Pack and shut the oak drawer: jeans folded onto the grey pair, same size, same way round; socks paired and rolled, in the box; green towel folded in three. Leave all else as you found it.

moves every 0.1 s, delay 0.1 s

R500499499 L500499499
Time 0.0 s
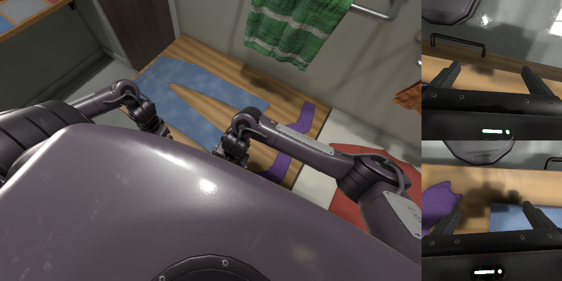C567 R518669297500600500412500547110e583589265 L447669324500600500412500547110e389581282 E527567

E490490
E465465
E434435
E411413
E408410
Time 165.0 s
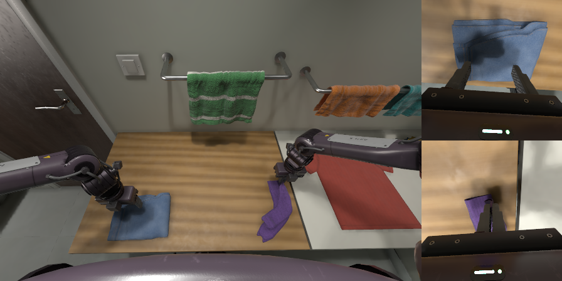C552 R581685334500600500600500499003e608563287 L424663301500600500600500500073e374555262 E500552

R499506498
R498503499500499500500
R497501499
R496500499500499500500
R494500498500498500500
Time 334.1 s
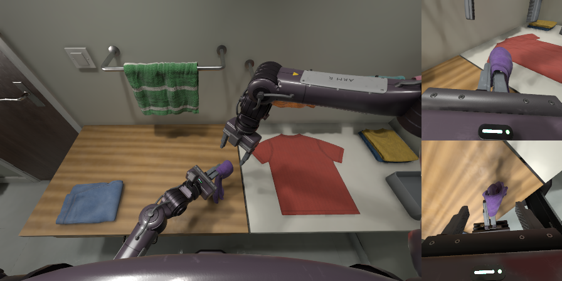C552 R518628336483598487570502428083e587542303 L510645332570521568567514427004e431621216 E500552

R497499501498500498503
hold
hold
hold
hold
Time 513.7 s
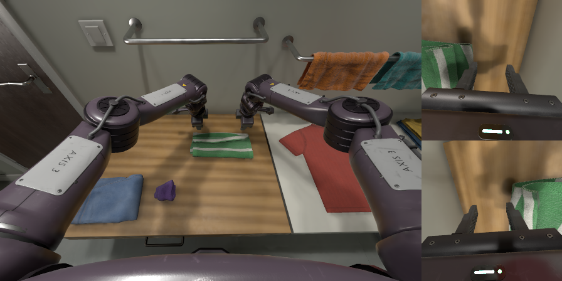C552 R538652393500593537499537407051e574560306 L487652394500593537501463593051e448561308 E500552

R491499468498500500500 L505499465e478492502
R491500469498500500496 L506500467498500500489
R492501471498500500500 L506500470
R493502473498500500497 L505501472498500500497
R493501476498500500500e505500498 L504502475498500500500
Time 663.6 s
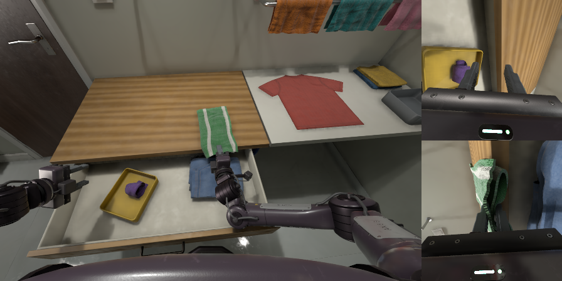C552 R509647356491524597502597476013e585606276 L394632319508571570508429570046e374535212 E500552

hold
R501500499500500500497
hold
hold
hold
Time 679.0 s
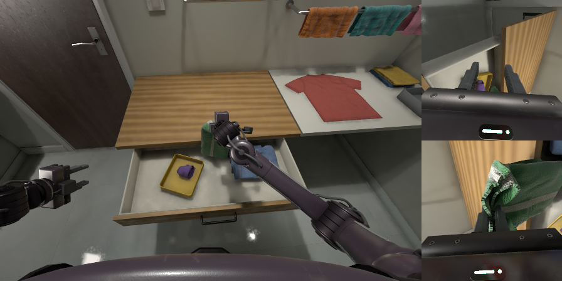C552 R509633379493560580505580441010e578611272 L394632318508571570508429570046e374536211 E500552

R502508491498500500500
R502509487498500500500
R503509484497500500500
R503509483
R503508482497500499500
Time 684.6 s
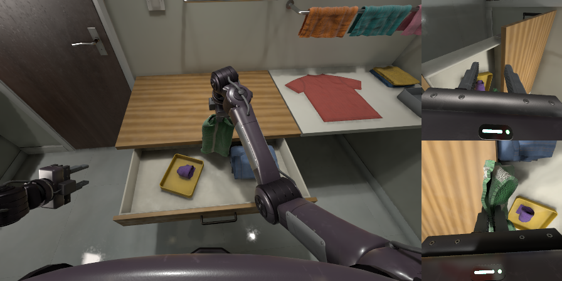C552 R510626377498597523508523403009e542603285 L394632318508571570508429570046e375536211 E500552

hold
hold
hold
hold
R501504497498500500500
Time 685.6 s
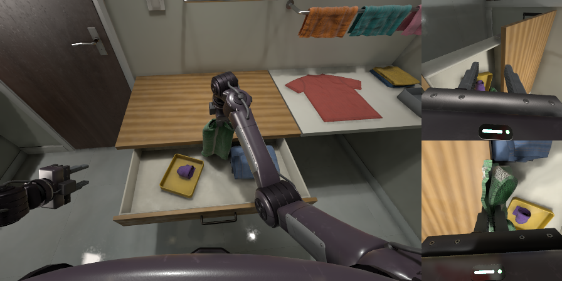C552 R510631374499598519508519402009e542605283 L394632318508571570508429570046e375536211 E500552

R503505479498500500500
R503506477
R503506477
R503506477
R503506477
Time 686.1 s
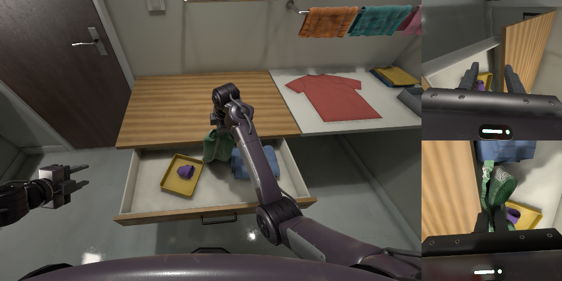C552 R511634362499598518508518402009e543612274 L394632318508571570508429570046e375536211 E500552

R503507478
R503509479
R502511479
R502513479
R503513481
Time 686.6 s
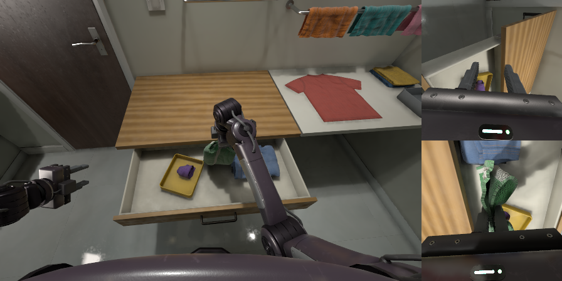C552 R512641350499598517508518402009e546618264 L394632318508571570508429570046e375536211 E500552

R502508488
hold
hold
hold
hold
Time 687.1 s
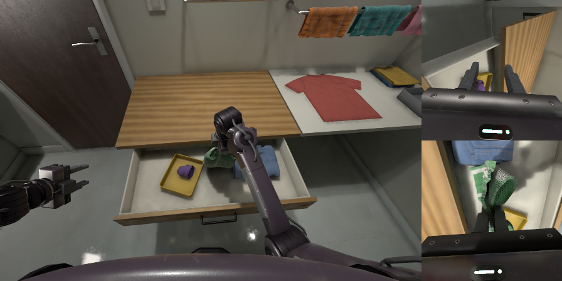C552 R512642348499598517508517402009e547619261 L394632318508571570508429570046e375536211 E500552

hold
hold
hold
hold
hold
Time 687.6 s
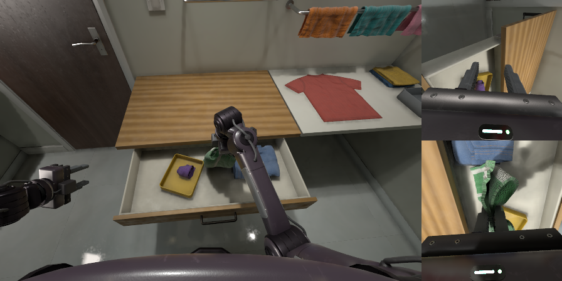C552 R512642348499598517508517402009e547619261 L394632318508571570508429570046e375536211 E500552

hold
hold
hold
hold
R501503505501500500500
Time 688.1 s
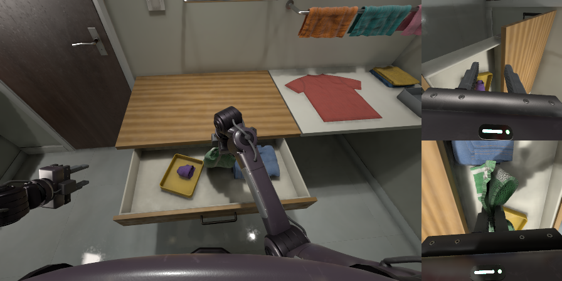C552 R512642348499598517508517402009e547619261 L394632318508571570508429570046e375536211 E500552

R500506511502500500500
R500506514503500501500
R500505515503500501500
R500504514503500500500
R500503514503500500500
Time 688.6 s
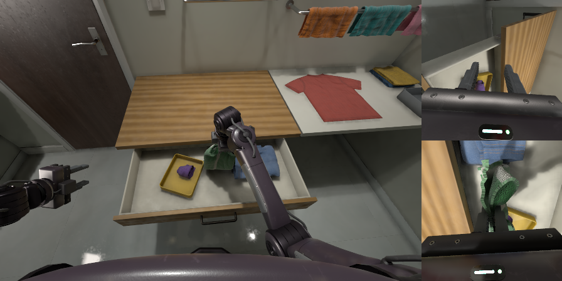C552 R512646356498598522508522403009e548618265 L394632318508571570508429570046e375536211 E500552

R500503514503500501500
R500503514503500501500
R499502514504500500500
R500502514504500500500
R501502514503500501500
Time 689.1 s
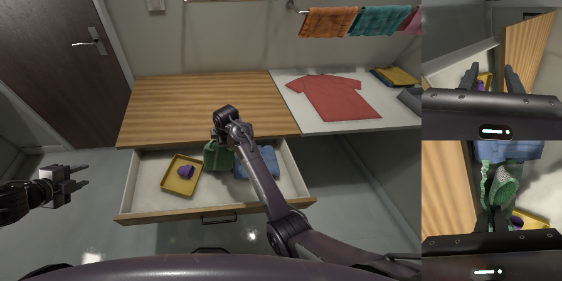C552 R511648364498596528508528404009e549616269 L394632318508571570508429570046e375536211 E500552

R500500513503500501500
R500499508
R501499502
R501499499501500500500
hold
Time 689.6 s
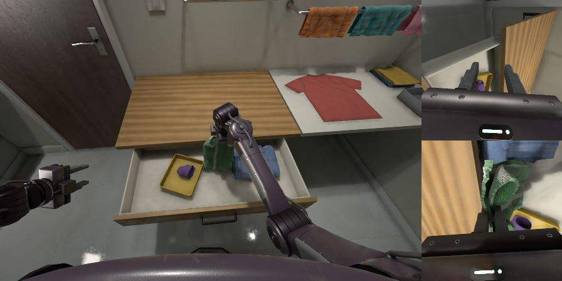C552 R511648368497595530508530405009e549615271 L394632318508571570508429570046e375536211 E500552

hold
hold
hold
hold
hold
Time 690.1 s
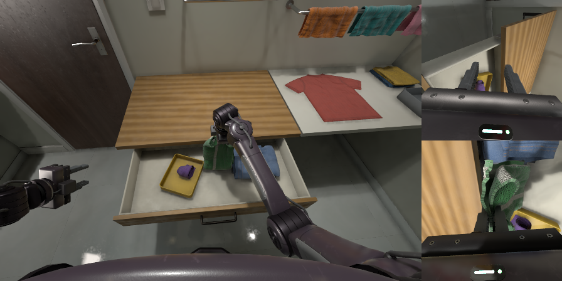C552 R511648368498595530508530405009e550615271 L394632318508571570508429570046e375536211 E500552

hold
R502501487501500500500
R502503475502500500500
R503505470502500500500
R503505471502500501500
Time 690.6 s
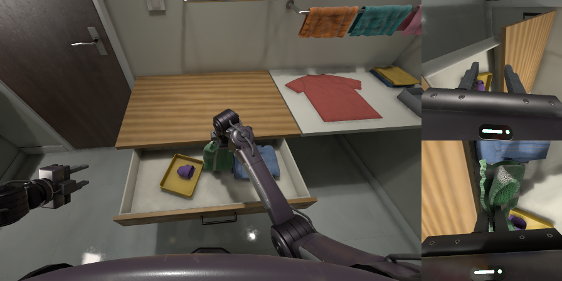C552 R512649360498595532508533406009e553619264 L394632318508571570508429570046e375536211 E500552

R502507473
R502508475501500500500
R502508477
R503509478
R502510478
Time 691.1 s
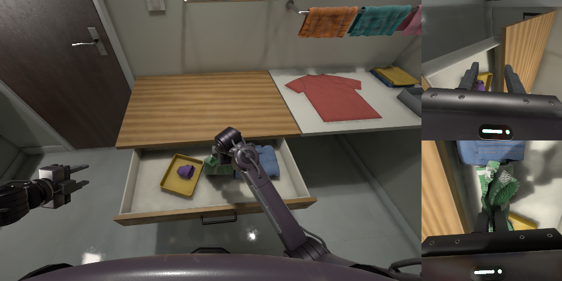C552 R512655345497594534508534406009e560622252 L394632318508571570508429570046e375536211 E500552

R502511479
R502514480
R502516481
R501516483
R502516483
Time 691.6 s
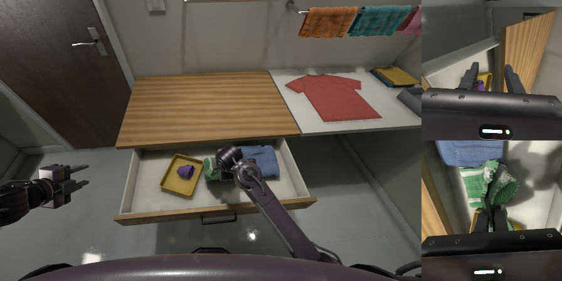C552 R513662336497594534508534406009e567623245 L394632319508571570508429570046e374536211 E500552

R502516484
R501516485
R501514486e508499492
R501513486
R501512487
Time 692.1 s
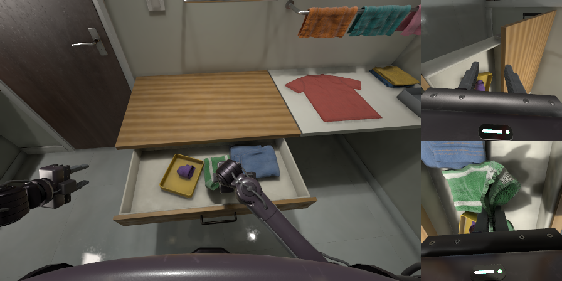C552 R513671328497594534508534406009e572623240 L394632319508571570508429570046e374536212 E500552

R502512488500500500500
R502512488499500500500
R501511489499500500500
R500510490499500500500
R501510491498500500500
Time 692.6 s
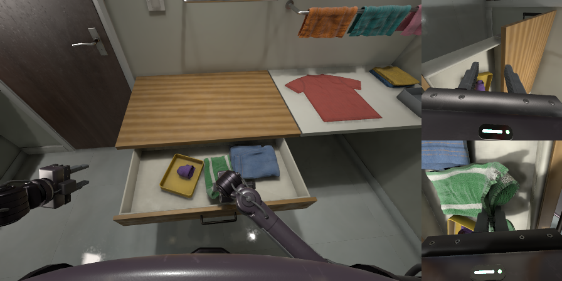C552 R513677323497595532508532406009e575622238 L394632319508571570508429570046e374536212 E500552

R501506494
hold
hold
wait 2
R501498502500500500512
R500497505500500500523
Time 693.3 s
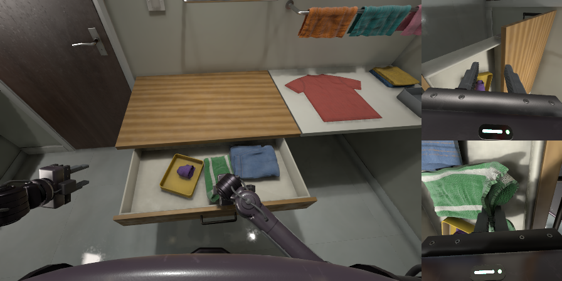C552 R513679322497595531508531405009e574622237 L394632319508571570508429570046e374536212 E500552

R500498505
R500498504500500500527
R501498502
hold
hold
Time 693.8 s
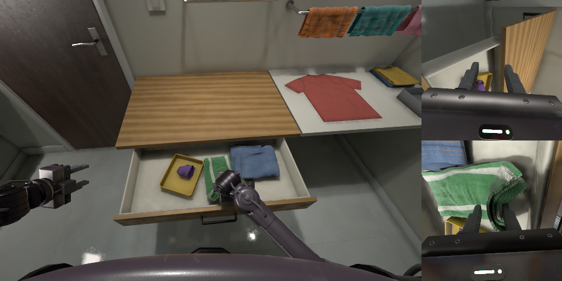C552 R513678324498595530508530405036e573622238 L394632319508571570508429570046e374536212 E500552

R501499499
R501497498
R501494497
R501491496
R501487495
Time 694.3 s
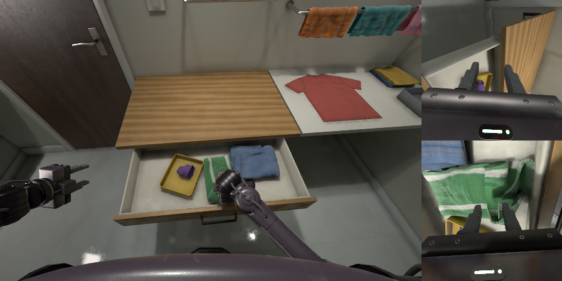C552 R513675323498595530508531405036e574622237 L394632319508571570508429570046e374536212 E500552

R501483494
R501480494
R502478494
R502478494
R501486495
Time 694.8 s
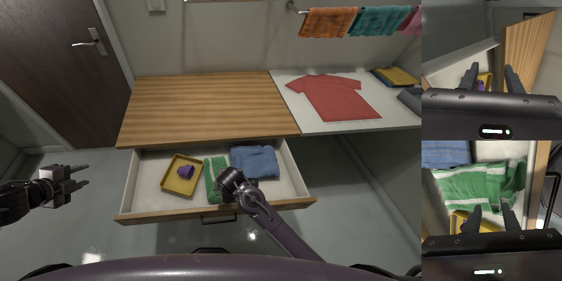C552 R513664320497595531508531405036e574622236 L394632319508571570508429570046e374536212 E500552

hold
hold
R501499500
R501499500500501501503
R500499504499507502500
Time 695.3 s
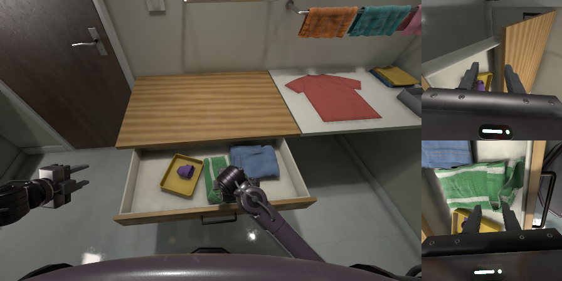C552 R513664320497595530507531405036e574622235 L394632319508571570508429570046e374536212 E500552

R499498507498512503505
R500498510497515503500
R500498511497515504508
R500499511497515504500
R500499512498515504503
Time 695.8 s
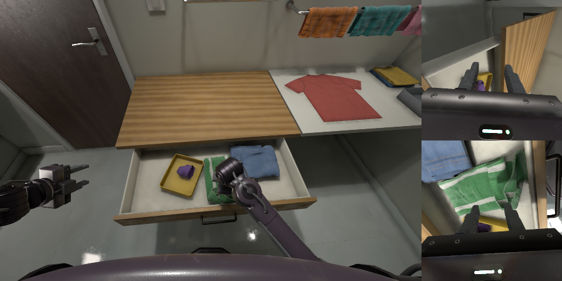C552 R513663326499597525477524406047e567624239 L394632319508571570508429570046e374536212 E500552

R500499513498515504500
R500499512497515504503
R499499513497515504500
R499499514497515503504
R500500515498516503500
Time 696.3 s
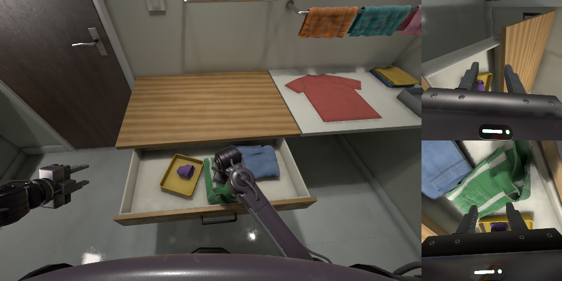C552 R512663333499598521452518414054e560624245 L394632319508571570508429570046e374536212 E500552

R500502516499516503504
R499504518499516503500
R499505519499517503504
R499507520499517504500
R499509521500517504504
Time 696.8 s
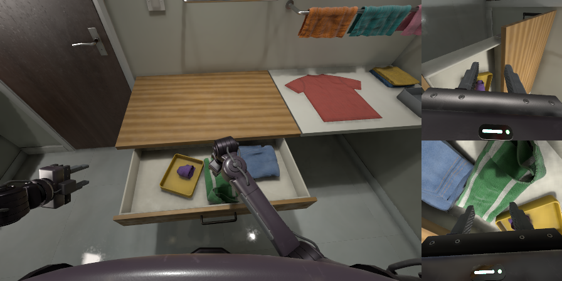C552 R512666343499598519426512433062e553622253 L394632319508571570508429570046e375536211 E500552

R498510519500517503500
R499510516499515503500
R500506510499509502500
hold
Re505501501
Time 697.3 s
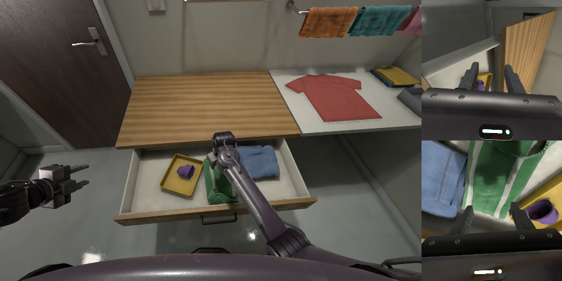C552 R511670351499598517413508450066e548620259 L394632318508571570508429570046e375536211 E500552

R501499498501500500500
hold
R500502501500503501504e502498504
R500507506499510502500
R500513509499514503500
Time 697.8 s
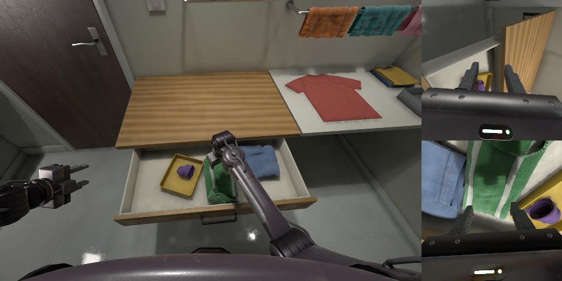C552 R511672352499598517410507457066e550620260 L394632319508571570508429570046e375536211 E500552

R499516508500513503500
R500519506500512502500
R500522505500512502500
R500523504500511502500
R500521503500511502500
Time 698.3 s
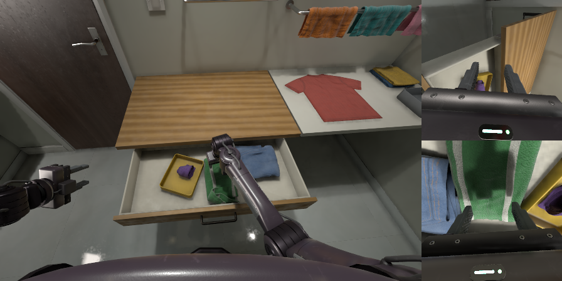C552 R510683356499599517402503479070e546618264 L394632318508571570508429570046e375536211 E500552

R500517502500509502500
R500513500e500499504
R501510499e503499504
R502509499
R500507499
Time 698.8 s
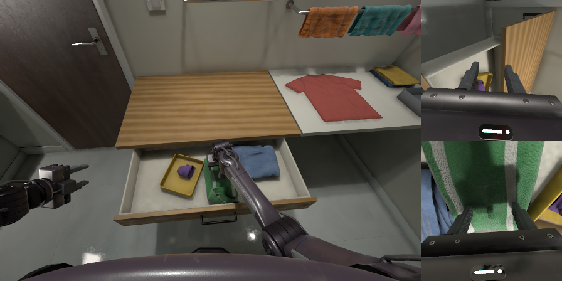C552 R510691356499599517401501487070e545617265 L394632318508571570508429570046e375536211 E500552

R500505499
R500503499
hold
R501501499
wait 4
R501501500
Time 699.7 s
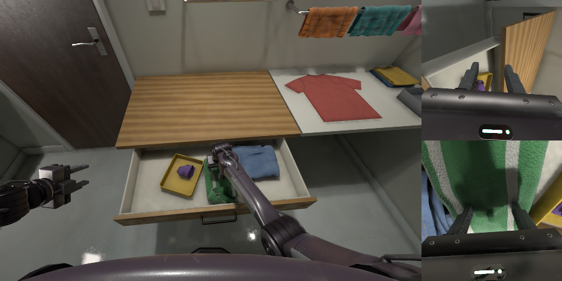C552 R510692357499599517401501487070e545617266 L394632319508571570508429570046e375536211 E500552

R500502501501501500500
R500501502
R501501502501501501500
R501501503501501501500
R501501505501501500500
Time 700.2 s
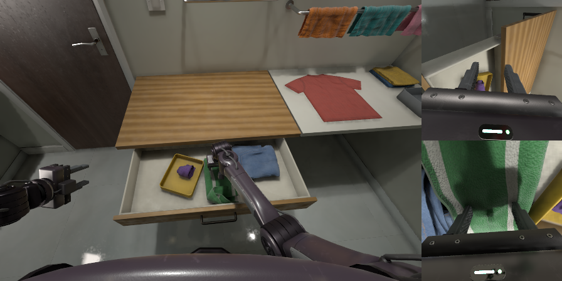C552 R510692358498598518401500488070e545616267 L394632319508571570508429570046e375536212 E500552

R501501506501502500500
R501501507
R501501507502501500500
R501501509502501501500
R501501509501501501500
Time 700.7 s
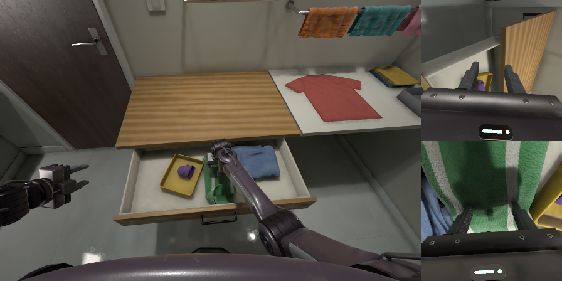C552 R510692362498598520400500491070e544615270 L394632319508571570508429570046e375536212 E500552

R501501510501501500500
R501501511501501500500
R501501512501501500500
R501500512502501500500
R501497506501501500500
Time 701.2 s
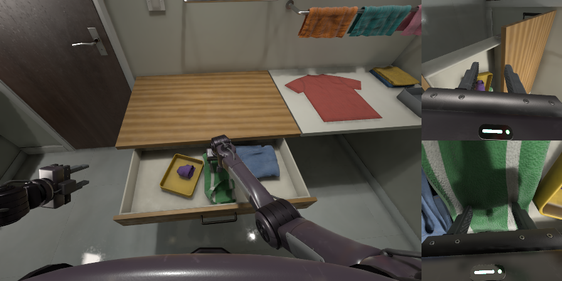C552 R509692368499598522400500492070e542611276 L394632319508571570508429570046e375536211 E500552

R501495500
R501492498
R502491497499500500500
R502491496
R501491497
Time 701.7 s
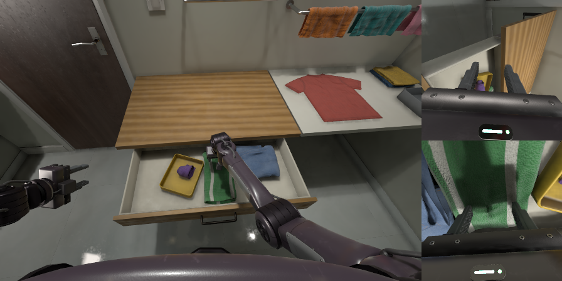C552 R510689367499598521400500493070e542612274 L394632318508571570508429570046e375536211 E500552

R501494498
hold
hold
hold
R502489497503494499497
R503479495506487497495
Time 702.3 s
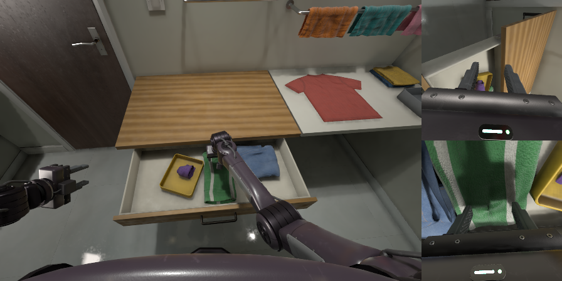C552 R510686367499597522401501489070e544613272 L394632318508571570508429570046e375536211 E500552

R503477492507484496500
R503479491507484495500
R503480490507485495500
R502482489507485496495
R503484489507485496500
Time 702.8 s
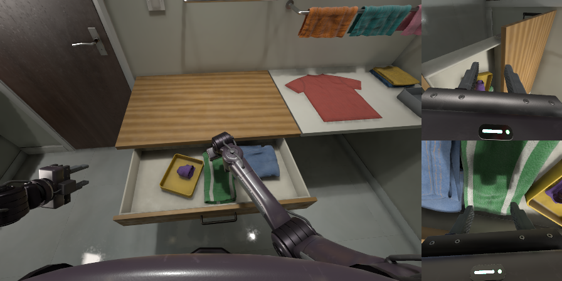C552 R511673362498593536410514459060e554619263 L394632318508571570508429570046e375536211 E500552

R503485488507485495497
R503486487508485494500
R504488485509486493497
R504489484510487493500
R504489482510488492497
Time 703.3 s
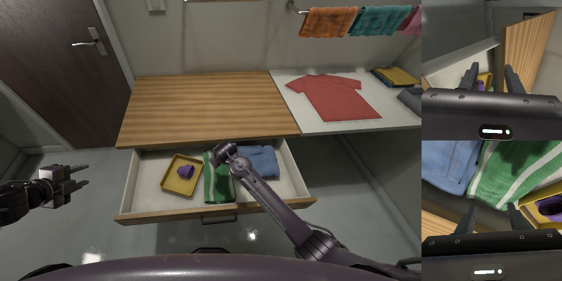C552 R512667355498587549425531442054e570620257 L394632318508571570508429570046e375536211 E500552

R504489480510488492500
R504491479509487492497
R503492478509487492500
R503493477510487493497
R503496476509487493500
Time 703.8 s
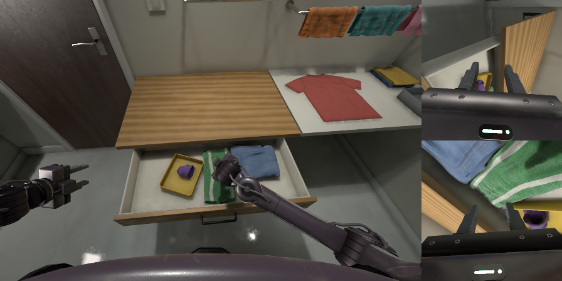C552 R514662342496576565449554434045e591612260 L394632319508571570508429570046e374536211 E500552

R503497475509487492500
R503498473508488494500
R503500471507488496500
R503501468507488497500
R503501469507489497497
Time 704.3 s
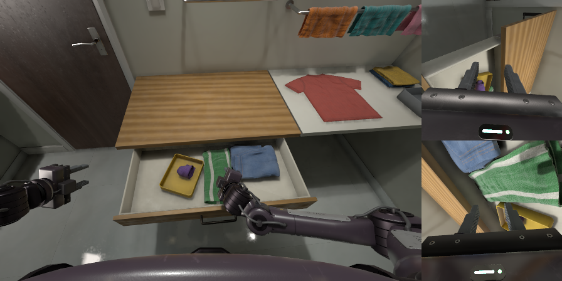C552 R515662329488567573468567433045e602600266 L394632319508571570508429570046e374536211 E500552

R503500480504493498497
hold
R500500499500500500497
hold
hold
